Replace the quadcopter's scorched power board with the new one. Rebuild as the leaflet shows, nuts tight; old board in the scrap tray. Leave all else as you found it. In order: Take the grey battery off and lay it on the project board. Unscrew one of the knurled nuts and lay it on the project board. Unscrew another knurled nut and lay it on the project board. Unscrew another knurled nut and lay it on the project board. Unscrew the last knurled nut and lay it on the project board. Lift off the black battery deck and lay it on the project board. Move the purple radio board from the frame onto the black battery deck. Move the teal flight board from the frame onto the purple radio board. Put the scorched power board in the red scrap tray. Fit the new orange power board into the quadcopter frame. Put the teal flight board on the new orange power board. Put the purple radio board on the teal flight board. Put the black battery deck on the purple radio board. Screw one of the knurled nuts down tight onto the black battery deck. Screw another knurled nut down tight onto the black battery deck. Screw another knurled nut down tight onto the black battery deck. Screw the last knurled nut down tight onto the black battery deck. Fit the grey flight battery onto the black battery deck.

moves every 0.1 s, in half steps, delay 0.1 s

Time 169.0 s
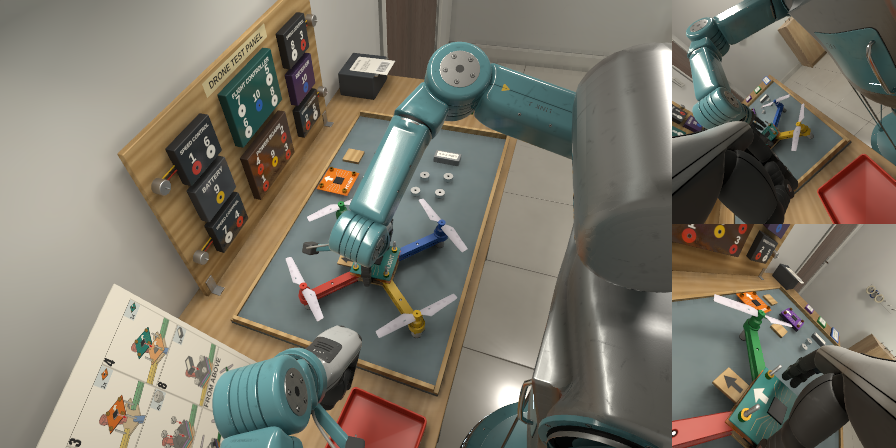C549 R502678379500600502532498595091t515494625i521600626m504599625e537601401 L490649307500600500462500408000t521456580i517453624m506457574e490607215

hold
Rt500502500i500498500m500497500
R500500500t500508500i500493500m500492500
Rt500511500i500489500m500488500
Rt500510500i500490500m500489500
Rt500499500i500502500m499500500
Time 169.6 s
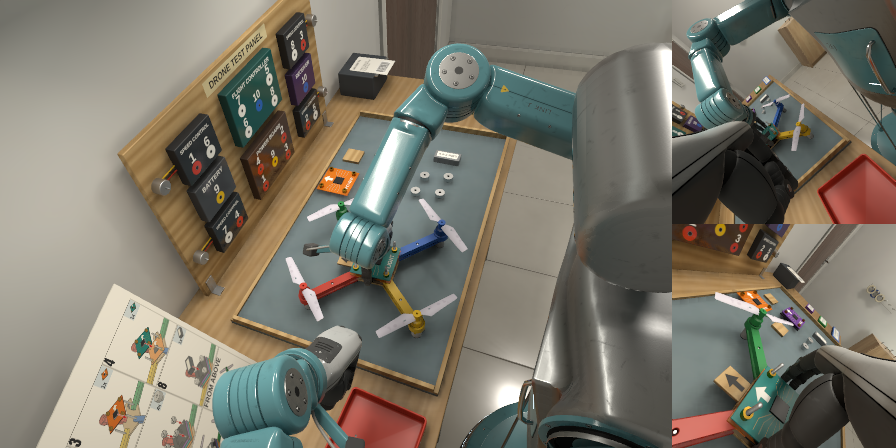C549 R502679379500600502532498595077t516501625i521592626m504592625e537601402 L490649307500600500462500408000t521456580i517453624m506457574e490607216

Rt500503501i500501500m500500499
Rt500505501i500499500
Rm500498500
hold
Rm500497500
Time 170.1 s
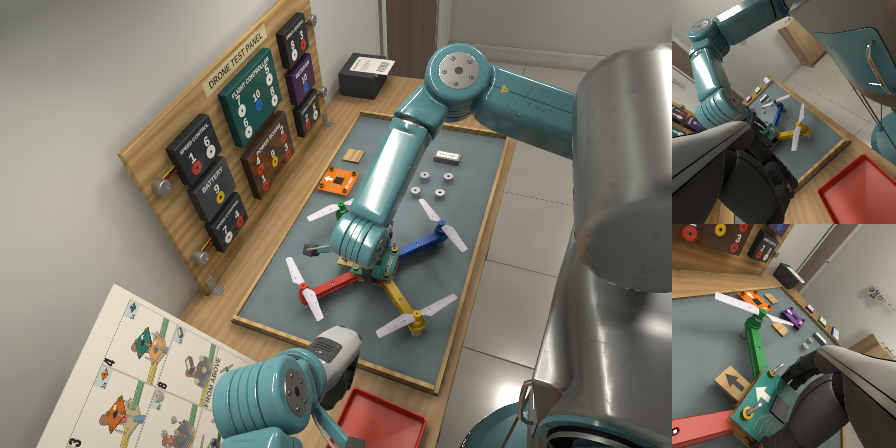C549 R502679379500600502532498595077t515501625i521593626m504593625e537601402 L490649307500600500462500408000t521456580i517453624m506457574e490607215

hold
hold
R500494500
R500486500
R500482500
R500484500
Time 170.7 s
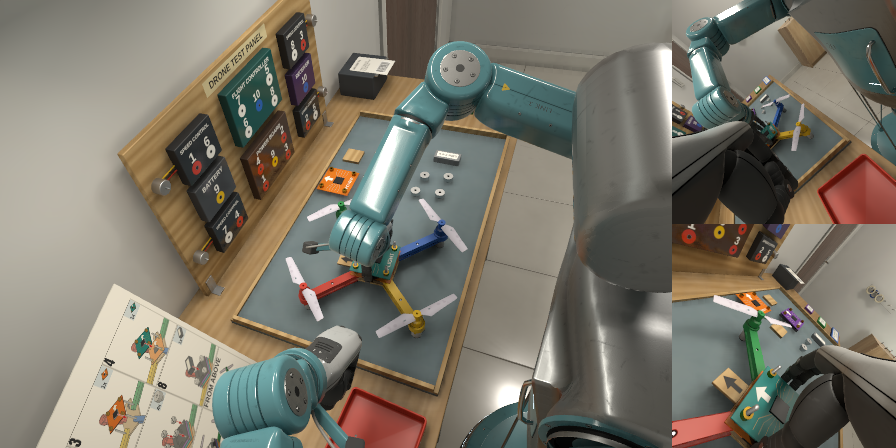C549 R502677379500600502532498595077t516501625i521593626m504593625e537600402 L490649307500600500462500408000t521456580i517453624m506457574e490607215

R500484500
R500482500
R500482500
R500480500
R500474500
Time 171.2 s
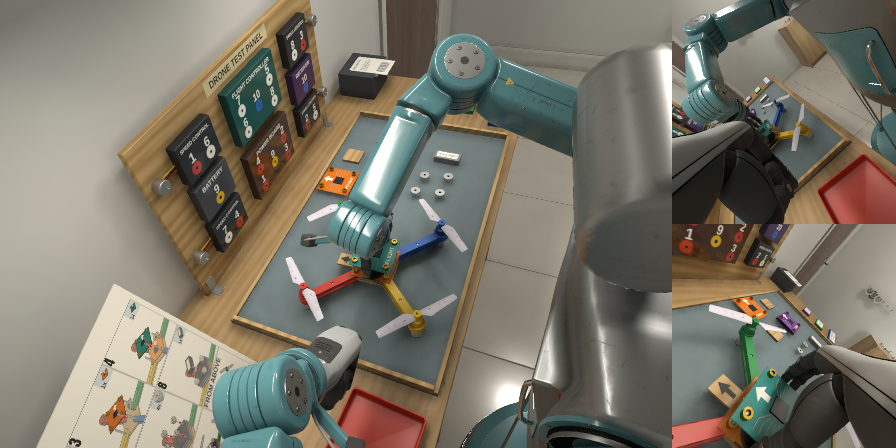C549 R502671379500600502532498595077t516501625i521593626m504593625e538597402 L490649307500600500462500408000t521456580i517453624m506457574e490607215

R500470500
R500478500
hold
hold
hold
Lt500500502i499496501m500500501
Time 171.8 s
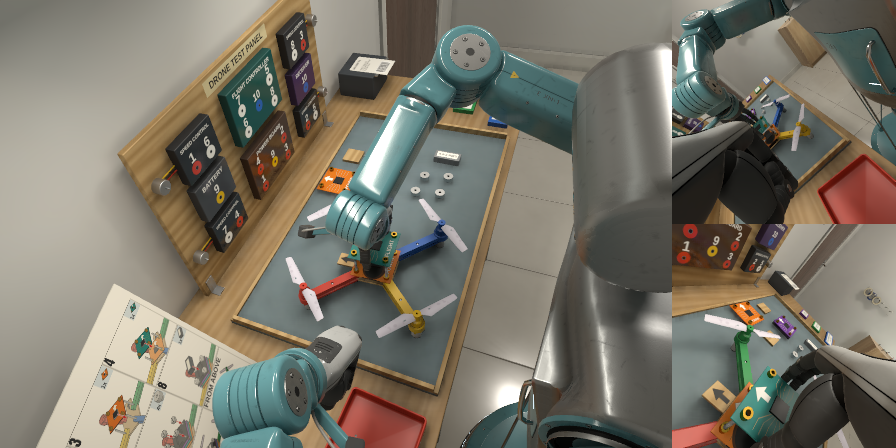C549 R502667379500600502532498595077t516501625i521593626m504593625e539595402 L490649307500600500462500408000t521456580i517453624m506457574e490607215

Lt499501515i498482504m500499511
Lt497517537i499463504m499489532
Lt495545542i503449501m498460547
Lt495552528i504455497m498441539
Lt497540509i503476497m499447520
Lt499521498i503487496m500474503
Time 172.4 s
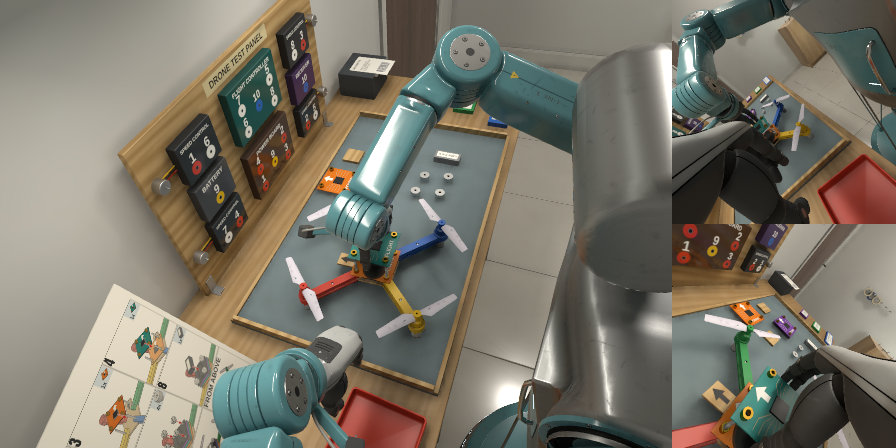C549 R502667379500600502532498595077t516501625i521593626m504593625e539595402 L490649307500600500462500408076t516498625i519402626m504413625e490607215

Lm500489499
hold
Lm500496500
R501500506e503492500 L502500504t500495501i500501500m500505500
R506500531 L505504519t500493502i500499500m500502501
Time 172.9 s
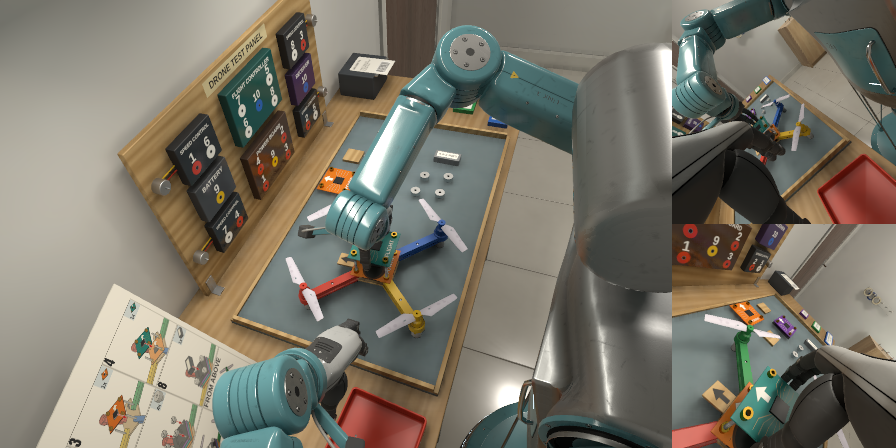C549 R502667379500600502532498595077t516501625i521593626m504593625e539594402 L490649307500600500462500408096t515511623i521398626m504394625e490607216

R510498563500502500500 L506510539t500488503i500502501m500504501
R514498595e542484556 L508516562t499498500i500498499
R519498615500502500500e555472559 L513518578500498500500t500495501i500501500m500503500
R521496622500502500500e561478561 L515520585t500491501i500504501m500505500
R521498622t499504500e563500568 L515522588503498500500t500501500i500499500m500499500
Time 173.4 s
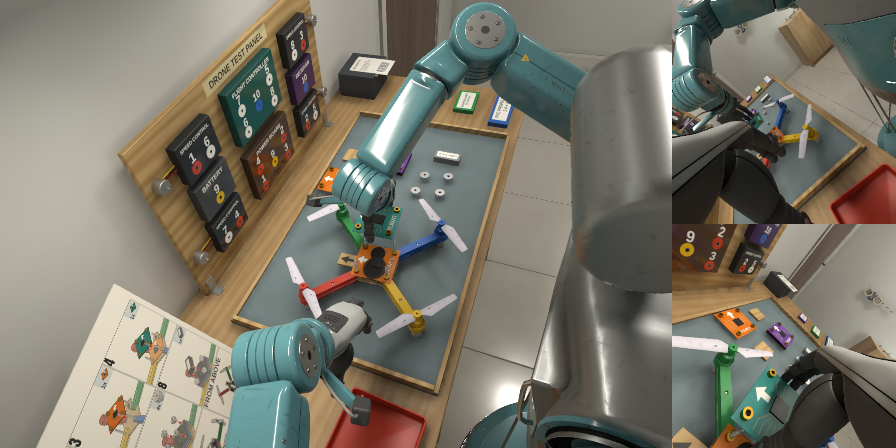C549 R505667398500600502533498594077t516501625i521593626m504593625e548591413 L492652319500600500462500407088t515503625i521401626m504399626e484603227

R518498622500502500500e561514567 L514522590503496500500t500505498i500499499m500500499
R520498623e562516560 L514520590t500508498
R521498622500502500500e560508547 L515522588t500505499
R519500620500502500500 L515524588501498498500
R518498622502502501500 L515520588503496500500
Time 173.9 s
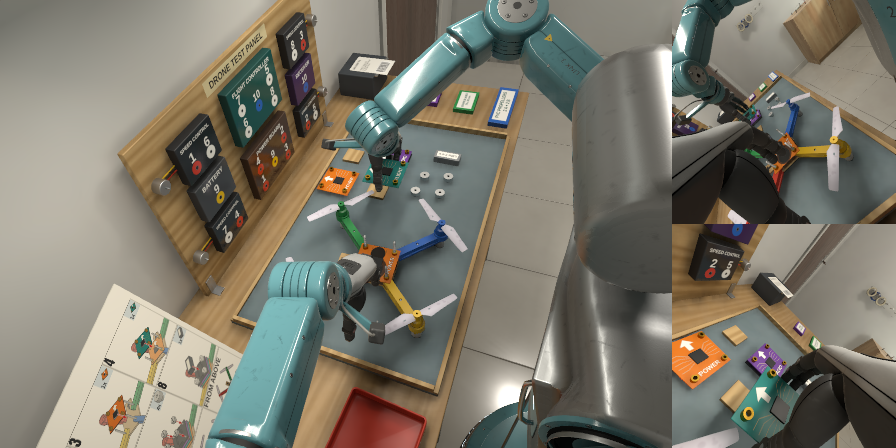C549 R511666434500600500535499594077t515501625i521593626m504593625e568593432 L496659346500600500464500407091t515506624i521400625m504400625e475598256

R519510618502502501500e548538540 L515520588e500494594
R516538599502502501500e534556534 L514522590502498501500
R514566574t500505500i499497500m501497500e518568528 L512520588
R505570538 L513518581503498500500
R502562510 L512516570503496500500
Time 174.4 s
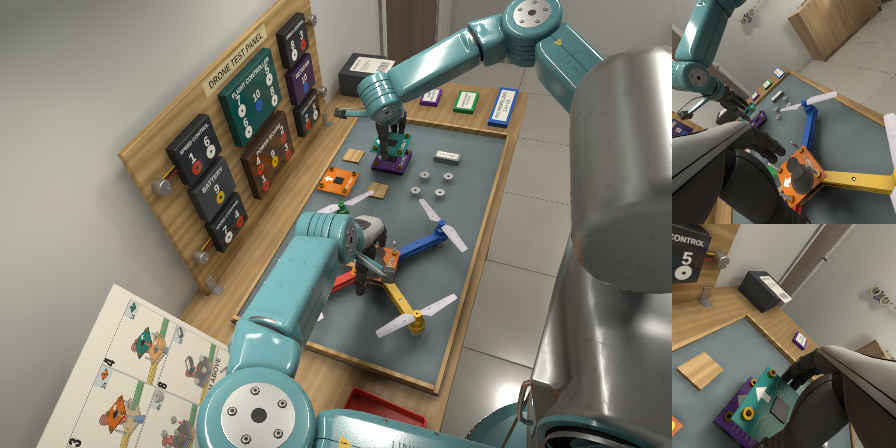C549 R515674459500600501536499593077t515501625i521593625m504593625e575604439 L500664367500600501466501406091t515506625i521400625m504400625e476599277

R500544497 L509514549
R498526499t500504500i500498500m500498500 L504508532
R500510500500502500500t500501500i500499500m500499500
Rt500499500i500501500m500501500 L500500503
Rt500499500i500502500m500502500
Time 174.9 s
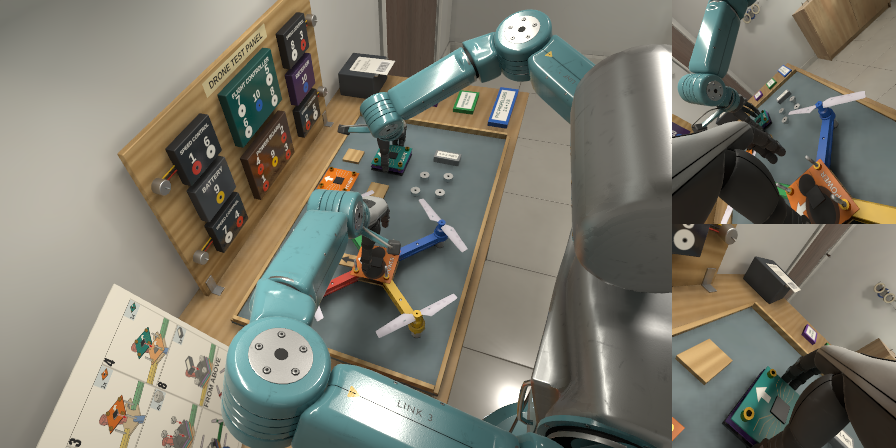C549 R515684461500600501537499593077t515501624i521592625m505593625e574610440 L502667379500600502467502405091t515506625i521400625m504400625e478602288

Rt500498500i500503500m500503500
Rt500498500i500503500m500503500
Rt500495500i500506500m500506500
hold
hold
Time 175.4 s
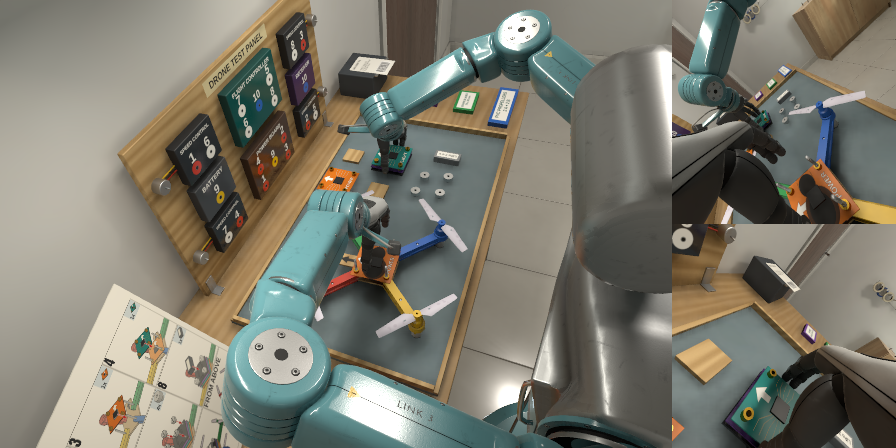C549 R515684460500600501537499593089t515495624i521600625m505599625e574610440 L502667379500600502467502405091t515506625i521400625m504400625e478602288

hold
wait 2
L498518499
L500540497
L500552497e498520506
L500554500e499520510
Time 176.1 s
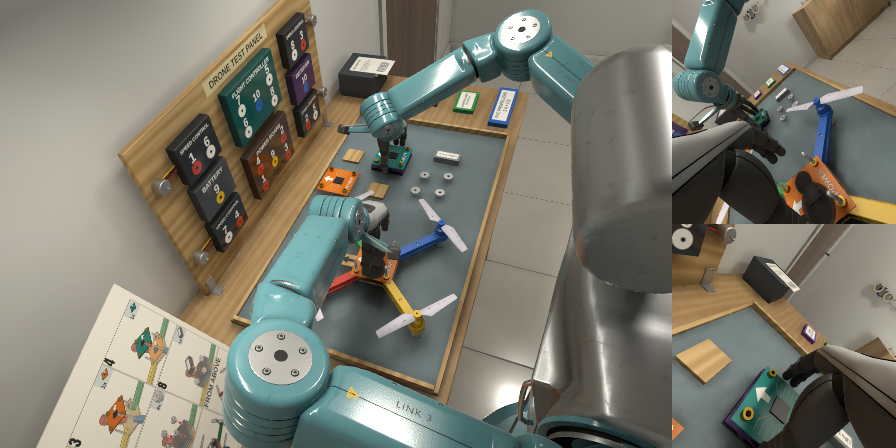C549 R515684460500600501537499593091t515494624i521600625m505600625e574610439 L502672379500600502467502405091t515506625i521400625m504400625e478605289

L500544500e499520510
L500534500e499516507
L500516500e499510502
Le500502500
hold
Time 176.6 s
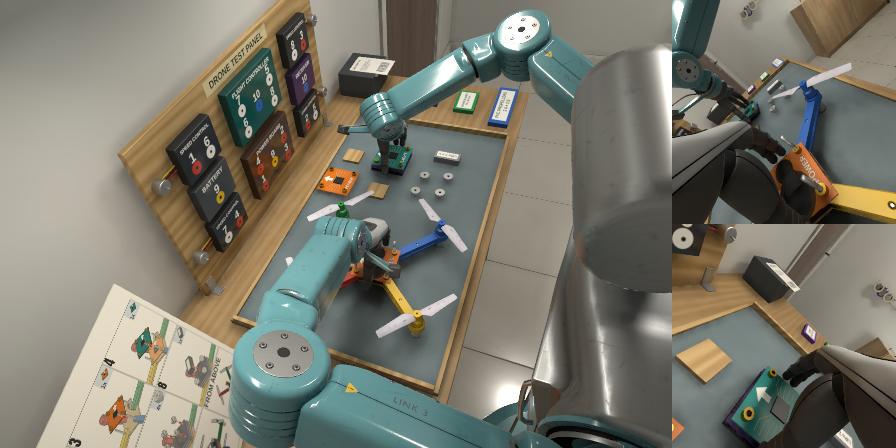C549 R515684460500600501537499593091t515494624i521600625m505600625e574610439 L502681379500600502467502405091t515506625i521400625m504400625e478608290

Lt500498500i500504500m500504500
Lt500492500i500509500m500509500
Lt500489500i500512500m500513501
L500500500t500489500i500510500m500511501
Lt500499500i500501500m500501500
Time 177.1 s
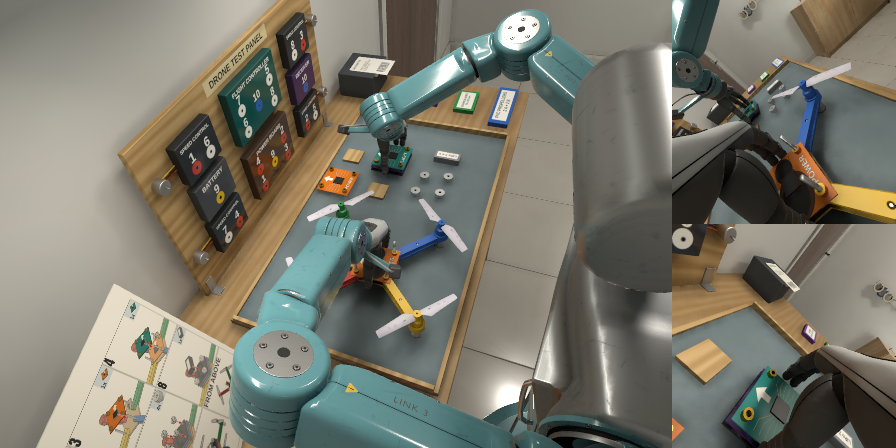C549 R515684460500600501537499593091t515494624i521600625m505600625e574610439 L502681379500600502467502405077t515500625i521408625m504407625e478608290

Lt500497501i500502501
Lt500495501i500503501
Lt500493501i500505501m500503500
Lt500494500i500505500
hold
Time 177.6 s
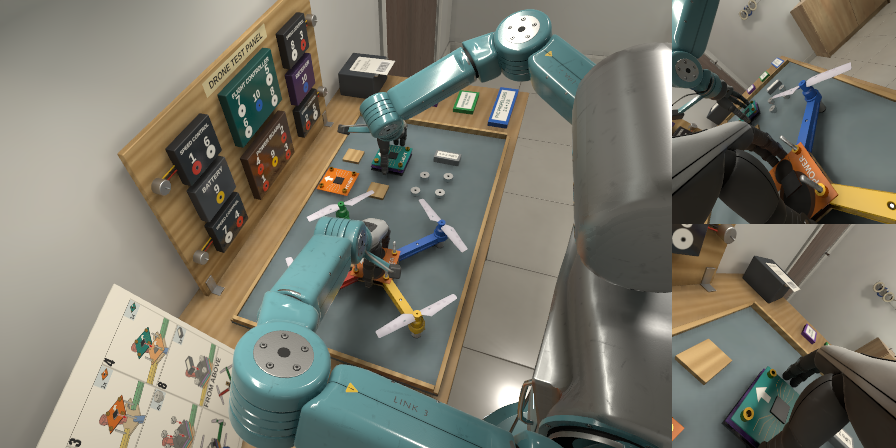C549 R515684460500600501537499593091t515494624i521600625m505600625e574610439 L502681379500600502467502405077t515500625i521408626m504408625e478608290

hold
L500494500
L500488500
L500486500
L500486500
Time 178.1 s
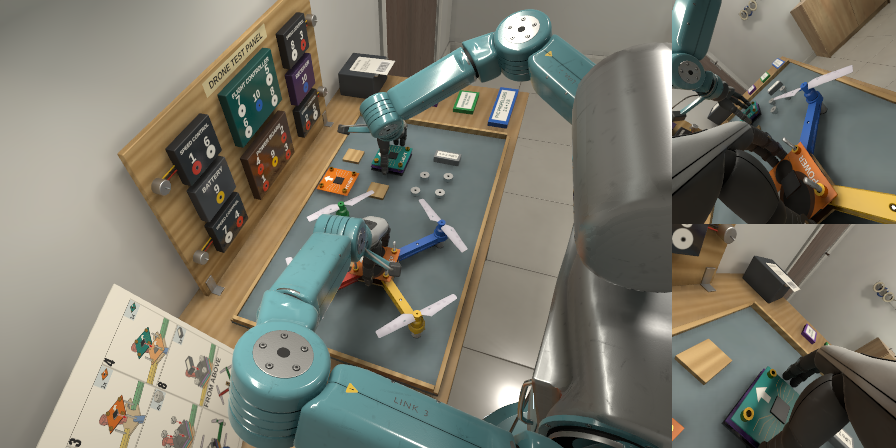C549 R515684460500600501537499593091t515494624i521600625m505600625e574610439 L502679379500600502467502405076t515500624i521409625m504408625e478607290

L498484499
L498482499
L500484500
L500484500
L500484500
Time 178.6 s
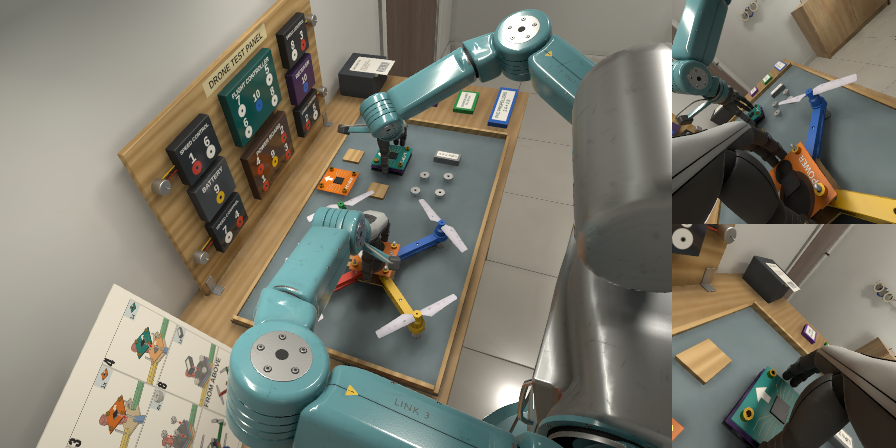C549 R515684460500600501537499593091t515494624i521600625m505600625e574610439 L502675379500600502467502405076t515500624i521409625m504408625e478605289

L500484500
L500484500
L500482500
L500476500e503484497
L500472500e503484497
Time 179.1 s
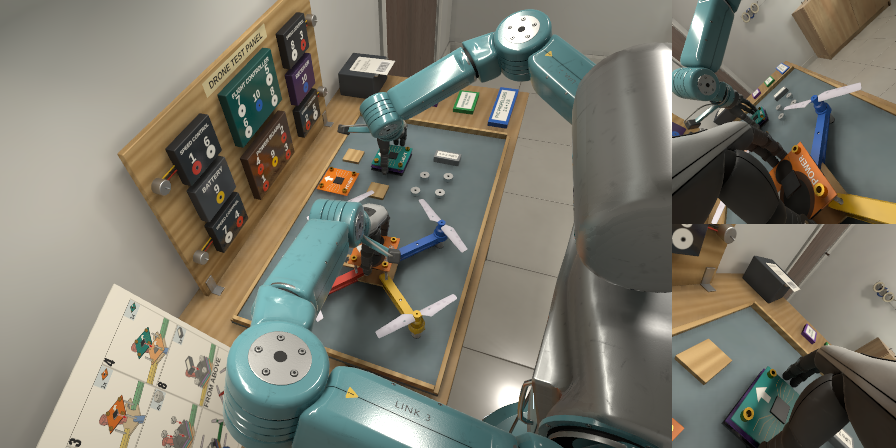C549 R515684460500600501537499593091t515494624i521600625m505600625e574610439 L502670379500600502467502405076t515500624i521409625m504408625e478603288

L500480500e501492498
Le501494498
hold
hold
R500482500 L499500473500506500500
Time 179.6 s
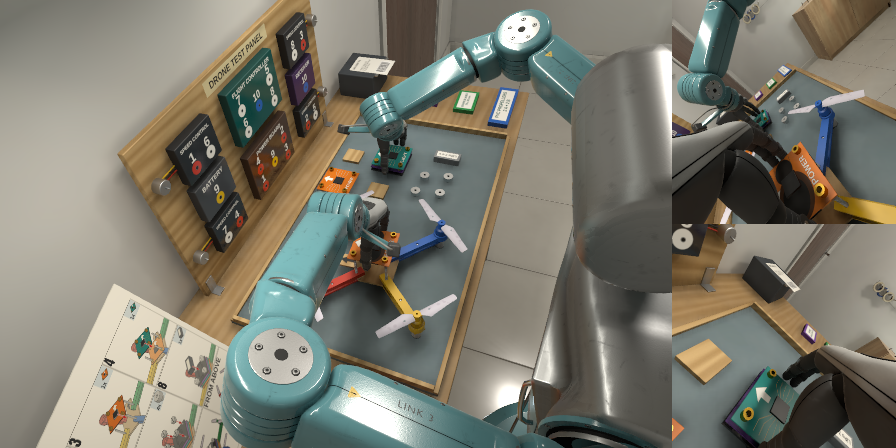C549 R515684460500600501537499593091t515494624i521600625m505600625e574610439 L502667379500600502467502405076t515500624i521409625m504408625e478601288

R500462500 L498500443500512500500
R500444497 L492498413501518498500
R497436497 L492498394501524498500e480514400
R482438493 L492498381498526499500
R466448487 L494498380498526499500
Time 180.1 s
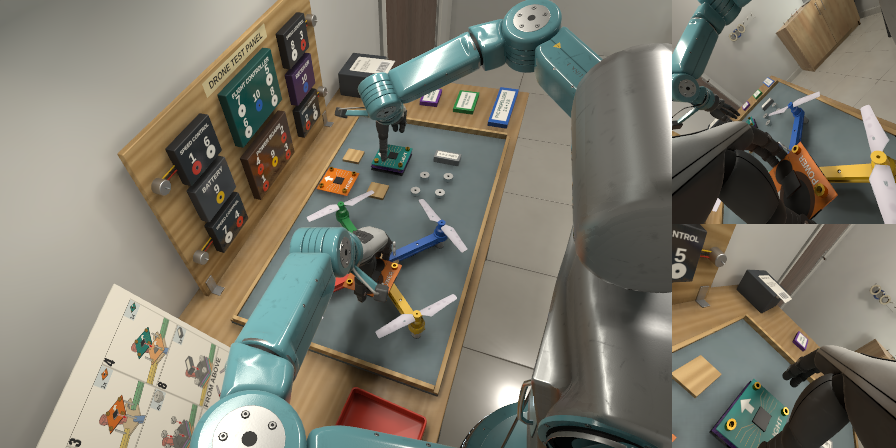C549 R514670460500600501537499593091t515494624i521600625m505600625e575604439 L500667356501600503451503413076t515500624i521409625m504408625e473604266

R444468477 L492500381498526499500
R426484470e430494462 L491498380498526499500e513520391
R418494468e419504453 L492498379497526500500
R416500466499502502500e419512448 L494498380497528500500
R416512466e419520440 L492500381498528499500
